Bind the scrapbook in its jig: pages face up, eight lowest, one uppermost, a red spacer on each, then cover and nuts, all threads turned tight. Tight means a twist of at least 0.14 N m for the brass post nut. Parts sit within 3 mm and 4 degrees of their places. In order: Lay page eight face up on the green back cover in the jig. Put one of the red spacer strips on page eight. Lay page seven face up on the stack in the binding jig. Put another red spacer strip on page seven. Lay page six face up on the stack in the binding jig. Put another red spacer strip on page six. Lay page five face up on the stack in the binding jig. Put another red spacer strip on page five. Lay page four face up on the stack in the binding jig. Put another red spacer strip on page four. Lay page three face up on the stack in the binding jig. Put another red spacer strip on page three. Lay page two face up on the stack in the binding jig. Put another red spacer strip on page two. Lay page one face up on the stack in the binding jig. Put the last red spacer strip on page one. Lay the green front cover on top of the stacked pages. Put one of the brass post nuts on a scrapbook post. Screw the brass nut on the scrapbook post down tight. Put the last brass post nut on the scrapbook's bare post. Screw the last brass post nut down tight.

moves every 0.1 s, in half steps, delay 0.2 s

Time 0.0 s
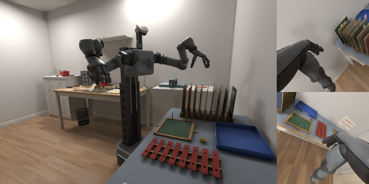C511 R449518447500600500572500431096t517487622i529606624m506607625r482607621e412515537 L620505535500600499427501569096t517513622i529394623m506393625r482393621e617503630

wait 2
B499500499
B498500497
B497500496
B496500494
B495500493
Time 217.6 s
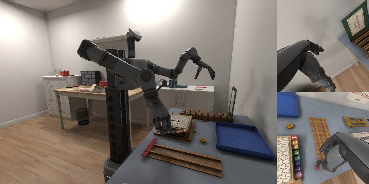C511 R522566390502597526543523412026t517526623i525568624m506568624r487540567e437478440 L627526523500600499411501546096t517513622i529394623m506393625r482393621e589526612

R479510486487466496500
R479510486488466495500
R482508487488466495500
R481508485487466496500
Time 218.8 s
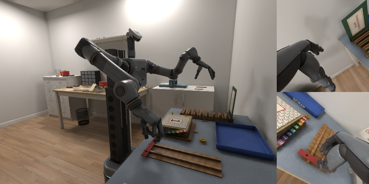C511 R512571382500600500589500455026t517526623i525568624m506568624r487540567e433477443 L627526523500600499411501546096t517513622i529394623m506393625r482393621e589526612

hold
R498512501
R496524502501498502500
R496528502
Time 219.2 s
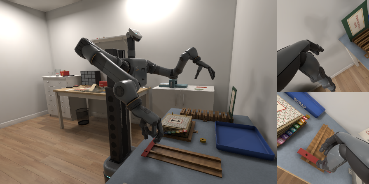C511 R511571381500600500589500455026t517526623i525568624m506568624r487540567e434477443 L627526523500600499411501546096t517513622i529394623m506393625r482393621e589526612

R496522502
R498520501
R498518501
R500516500
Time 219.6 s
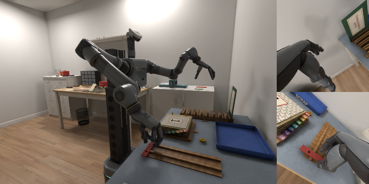C511 R510576382499600501590501456026t517526623i525568624m506568624r487540567e435478441 L627526523500600499411501546096t517513622i529394623m506393625r482393621e589526612

R500514500
R500510500
hold
hold
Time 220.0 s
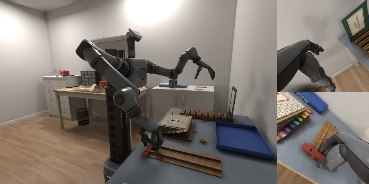C511 R511580382499600501590501456026t517526623i525568624m506568624r487540567e436479440 L627526523500600499411501546096t517513622i529394623m506393625r482393621e589526612

Rt500502500i500498500m500498500
Rt500504500i500496500m500496500
Rm500496500
Rt500503500i500496500m500496500
Rt500503500i500496500m500496500
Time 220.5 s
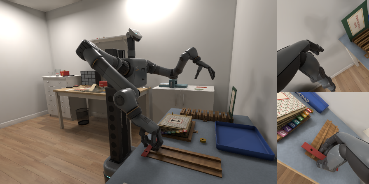C511 R511580382499600501590501456021t517528623i525565624m506566624r487540567e436480440 L627526523500600499411501546096t517513622i529394623m506393625r482393621e589526612

Rt500499500i500496500m500495500
Rt500502500i500499500m500499500
Rt501507498i500498499m500499499r500500499
Rt501514496i500497498m500497498r500500497
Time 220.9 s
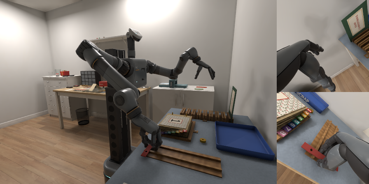C511 R511580382499600501590501456018t517529624i525563625m506563625r487540567e436480440 L627526523500600499411501546096t517513622i529394623m506393625r482393621e589526612

Ri500495498
R500498500t501512497i499494498m500494498r500500497
R502486504500498500500r500500497
R506468508500496500500r500500497
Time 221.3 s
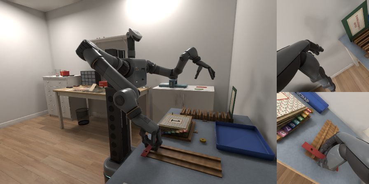C511 R510580382499600501590501456016t517531623i525563624m506563624r487541564e436480440 L627526523500600499411501546096t517513622i529394623m506393625r482393621e589526612

R516450523500488500500r500500497
R526440538500478500500
R538440557500470500500r500501497e481492516
R547446568500466500500e486496512
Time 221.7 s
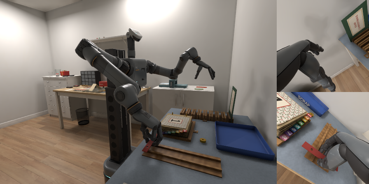C511 R512574384499600501591501460016t517531623i525563624m506563625r487541561e434477442 L627526523500600499411501546096t517513622i529394623m506393625r482393621e589526612

R554464578500462500500e496502502
R558482585502462499500r500501498
R561494588502462499500
R562498590502462499500
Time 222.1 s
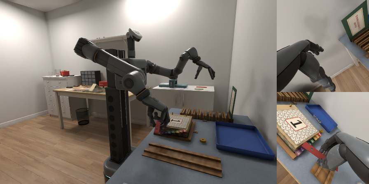C511 R523563400499600500599501487016t517531623i525563624m506563625r487542558e432477444 L627526523500600499411501546096t517513622i529394623m506393625r482393621e589526612

R561500588502460499500
R557500581500460500500
R552500574500462500500
R547498568502462499500
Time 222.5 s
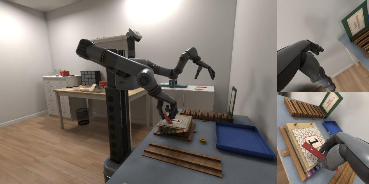C511 R535562417500600500599500512016t517531623i525563624m506563625r486542556e436479441 L627526523500600499411501546096t517513622i529394623m506393625r482393621e589526612

R546498566502462499500
R543500561500462500500
R539500559502462499500
R536500551502462499500
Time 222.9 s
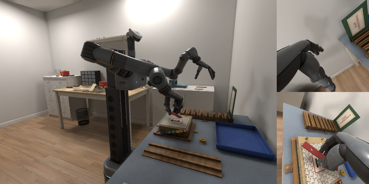C511 R546562432499600500592500540016t517531623i525563624m506563625r486542556e444483435 L627526523500600499411501546096t517513622i529394623m506393625r482393621e589526612

R529500543502462499500
R526500536500462500500e549510486
R525500535500462500500e550510488
R524500533500462500500
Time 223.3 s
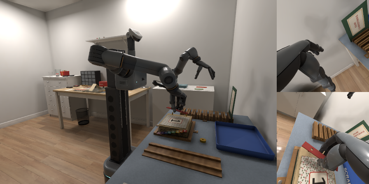C511 R555562444500600501574500567016t517531623i525563624m506563625r486542556e456487430 L627526523500600499411501546096t517513622i529394623m506393625r482393621e589526612

R519506528502464499500
R515508524502466499500
R508508516500474500500
R506506508500484500500
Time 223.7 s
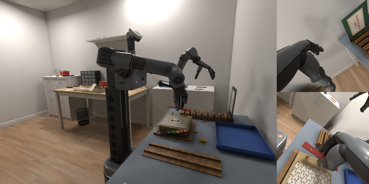C511 R559563450500600500556500583016t517531623i525563624m506563625r486542556e464490428 L627527523500600499411501546096t517513622i529394623m506393625r482393621e589526612

hold
hold
hold
R499500498498500501500
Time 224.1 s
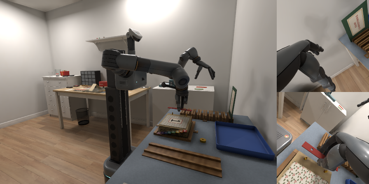C511 R560564452499600501544499590016t517531623i525563624m506563625r486542556e469492427 L627526523500600499411501546096t517513622i529394623m506393625r482393621e589526612

R498502496
R498504496496498500500
R498506492494498501500
R498506492494500501500
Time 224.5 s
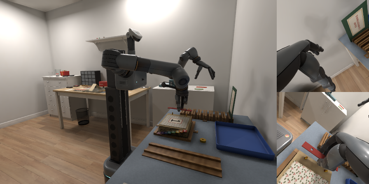C511 R560565452499600499543501590016t517531623i525563624m506563625r486542556e469492427 L627526523500600499411501546096t517513622i529394623m506393625r482393621e589526612

R498506492496500502500
R496506493496498502500
R496506493494498501500
R498506492494500501500
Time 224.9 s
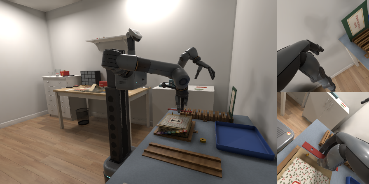C511 R560566450498600496543505590016t517531623i525563624m506563625r486542556e469493427 L627526523500600499411501546096t517513622i529394623m506393625r482393621e589526612

R498504492496500500500m500493497r500501500
R499506494496500502500
R497508495496500502500
R499508498
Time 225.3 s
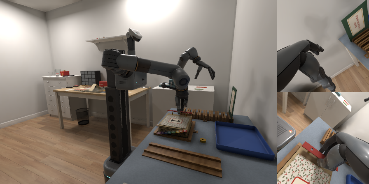C511 R559567448497600492542509590016t517531623i525563624m506562624r486543556e469493427 L627526523500600499411501546096t517513622i529394623m506393625r482393621e589526612

R500508500
R500508500
hold
R500502500
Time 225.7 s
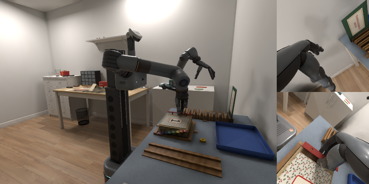C511 R559569448497600491542510590016t517531623i525563624m506562624r486543556e469493427 L627526523500600499411501546096t517513622i529394623m506393625r482393621e589526612

hold
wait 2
Rt501506499i500497500m500497499
Rt500501500i500499500m500499500
Rt500499500i500501500m500501500
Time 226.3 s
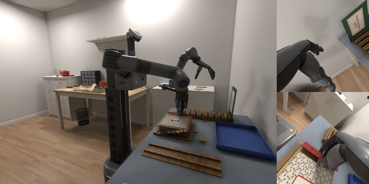C511 R559570447497600491542510590016t517531623i525563624m506562624r486543556e469493427 L627526523500600499411501546096t517513622i529394623m506393625r482393621e589526612

Rt500499500i500502500m500502500
Rt500498500i500503500m500502500
Rt500498500i500503500m500503500
Rt500497500
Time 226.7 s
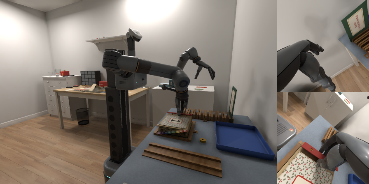C511 R559570447497600491542510590020t517529624i525565625m506565625r486543556e469493427 L627526523500600499411501546096t517513622i529394623m506393625r482393621e589526612

Rm500503500r500499503
Ri500501500r500499505
Rt500499500i500501500r500499505
Rr500499505
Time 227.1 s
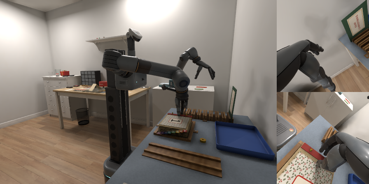C511 R559570447497600491542510590026t517526624i525567625m506568625r487542559e469493427 L627526523500600499411501546096t517513622i529394623m506393625r482393621e589526612

Rr500499505
Rr500499504
Rr500499503
hold
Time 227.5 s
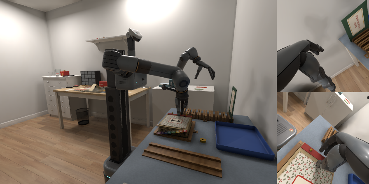C511 R559570447497600491542510590027t517526623i525568625m506568625r487541565e469493427 L627526523500600499411501546096t517513622i529394623m506393625r482393621e589526612

hold
R500490500
R500472500500504500500
R500454500499512498500t500505500i500495500m500495500
R500442500499522498500
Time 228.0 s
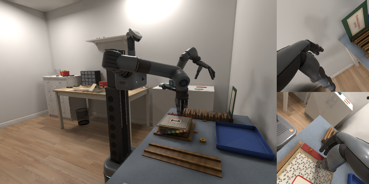C511 R559567447496600491543510590027t517525624i525568625m506568625r487540567e469493427 L627527523500600499411501546096t517513622i529394623m506393625r482393621e589526612

R498438501502530499500t500502500i500499500m500499500
R500436500502534499500t501506499i500498499m500497499r500500499
R500436500501538497500t500501500i500499500m500499500r500500501
R500436500501538497500t501505499i500496500m500496499r500500499
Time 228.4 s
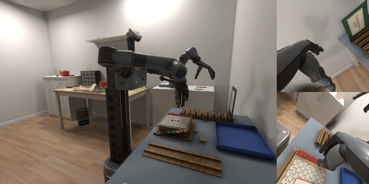C511 R559554447496600492561509579019t517530623i525565624m506565625r487540566e462487429 L627526523500600499411501546096t517513622i529394623m506393625r482393621e589526612

R500434500501538497500t501508497i500495499m500495498r500500497
R500436500501538497500t500499500i500501500m500501500r500500501
R502436499501538497500t499496501i500502500m500502501r500500501
R507438501502538499500i500503501r500500502
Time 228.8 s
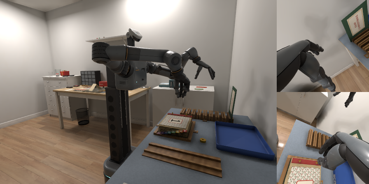C511 R559540447496600494581507558008t518536622i525560624m506560623r487540565e455483431 L627526523500600499411501546096t517513622i529394623m506393625r482393621e589526612

R522438502502538499500
R539440502501538497500
R563448504501538497500e547492491
R581462505501536497500
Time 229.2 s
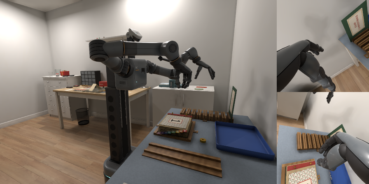C511 R563526448496600496594505533016t517531623i525563625m506563624r487540567e454481432 L627526523500600499411501546096t517513622i529394623m506393625r482393621e589526612

R596480507501534497500
R605496507501532497500
R607504507499530498500
R610508508499532498500
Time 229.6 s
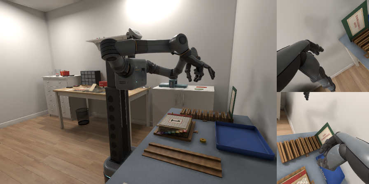C511 R583521449497600498600503508016t517531623i525563625m506563624r487540567e472481430 L627526523500600499411501546096t517513622i529394623m506393625r482393621e589526612

R608508509500532496500e605506520
R610506508500532496500e601504529
R609506507498530496500e603506539
R609508507499530498500e602508549
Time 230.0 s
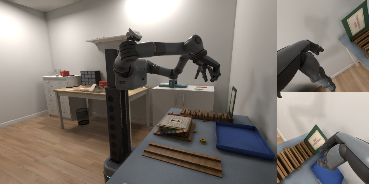C511 R607522450498600499599502485016t517531623i525563625m506563624r487540567e495483433 L627527523500600499411501546096t517513622i529394623m506393625r482393621e589526612

R607508507501532497500e600508559
R603506508500530496500e596508568
R586506505498524496500
R561504505499518498500
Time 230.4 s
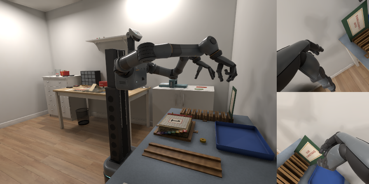C511 R629523451499600500593501463016t517531623i525563625m506563624r487540567e517484446 L627527523500600499411501546096t517513622i529394623m506393625r482393621e589526612

R532504501499510498500
R511502499
hold
hold
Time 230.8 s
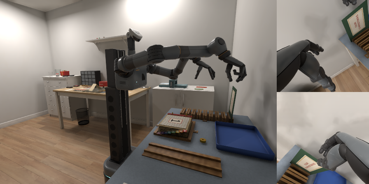C511 R638523452500600500589500455016t517531623i525563625m506563624r487540567e526486454 L627526524500600499411501546096t517513622i529394623m506393625r482393621e589526612

hold
R502512499
R503524496
R502534495
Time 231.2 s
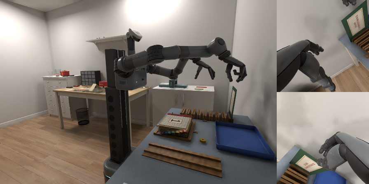C511 R638524452500600500589500455016t517531623i525563625m506563624r487540567e526486454 L627526523500600499411501546096t517513622i529394623m506393625r482393621e589526612

R500536496t500502500i500497500m500497500
R499534498t500504500i499495500m500495500
R499530498502502499500t500504500i499495500m500495500
R498526501t500504500i499494500m500495500
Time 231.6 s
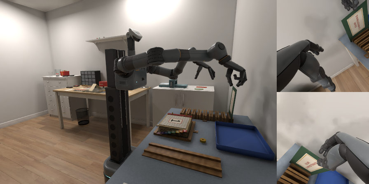C511 R638532451500600500589500455012t517532623i525561625m506560625r487540567e526490453 L627527523500600499411501546096t517513622i529394623m506393625r482393621e589526612

R498520501500500500500t500504500i499494500m500495500
R498512501t500504500i499494500m500495500
R500508500t500504500m500495500
R500504500t501505499i500496499m500498499
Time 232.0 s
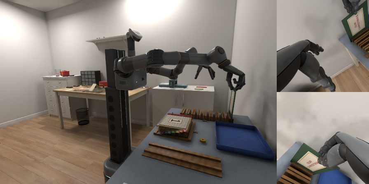C511 R638536451500600500589500455002t517537624i524554625m506554625r487540567e525492452 L627526523500600499411501546096t517513622i529394623m506393625r482393621e589526612

R500500500t502517493i499491495m500493495r500500498
R499486494t504528486i499485493m500488492r500500497
R497466486t504531484i499484492m500486491
R490446472i499483492m500486492r500500497e486472494
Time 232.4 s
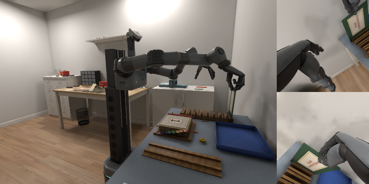C511 R638536451500600500589500455000t517538623i524553625m506553624r487540566e525492452 L627526523500600499411501546096t517513622i529394623m506393625r482393621e589526612

R480438456t505529486r500500497
R469440435r500500497
R461452421r500500497
R457466408
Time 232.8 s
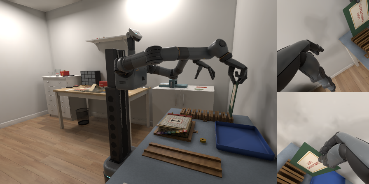C511 R635525444500600500589500455000t516540623i524553625m506553624r487540562e523487450 L627526524500600499411501546096t517513622i529394623m506393625r482393621e589526612

R455482408r500501497e459492469
R446492413503504501500
R438502424508508503500
R426512439516514505500r500501499
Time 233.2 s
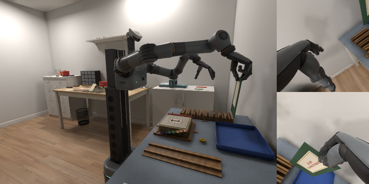C511 R624519422500600501589500454000t516540623i524553625m506553624r487541558e513485442 L627527523500600499411501546096t517513622i529394623m506393625r482393621e589526612

R419518456522518509500
R414516468526522511500
R414514473528524510500e435494475
R416510476530526509500
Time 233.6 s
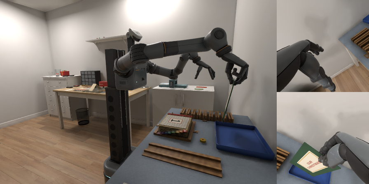C511 R607522412496599516582512444000t516540623i524553625m506553624r487542557e500486434 L627526523500600499411501546096t517513622i529394623m506393625r482393621e589526612

R415510474530526509500
R417510475528524510500
R422514475529524512500
R425516478531524511500
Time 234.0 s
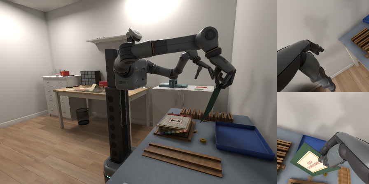C511 R588525408495593537569530434000t516540623i524553625m506553624r487542557e486485430 L627526523500600499411501546096t517513622i529394623m506393625r482393621e589526612

R425520478530524509500
R427524477528524510500
R428526479528524510500
R434530480528524510500
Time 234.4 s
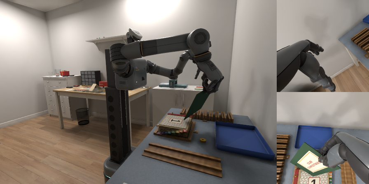C511 R572529404498582557554549432000t516540623i524553625m506553624r487542557e476486429 L627526523500600499411501546096t517513622i529394623m506393625r482393621e589526612

R436532481530526509500
R439534482530524509500
R439538482528524510500
R442540483528524510500
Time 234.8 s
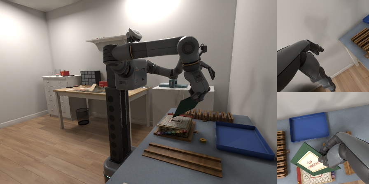C511 R559535401505568573538567436000t516540623i524553625m506553624r487542557e468487428 L627526523500600499411501546096t517513622i529394623m506393625r482393621e589526612

R444542484529524512500e483504502
R450544485528524510500
R455544487528526510500
R456546489530524509500
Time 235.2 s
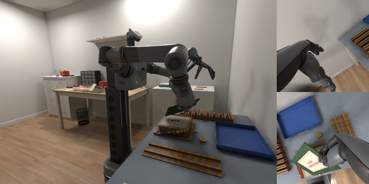C511 R547544398515552584521581446000t516540623i524553625m506553624r487542557e464489428 L627526523500600499411501546096t517513622i529394623m506393625r482393621e589526612

R459548490530524509500
R466546491528524510500
R469544493528524510500
R475540495527522509500
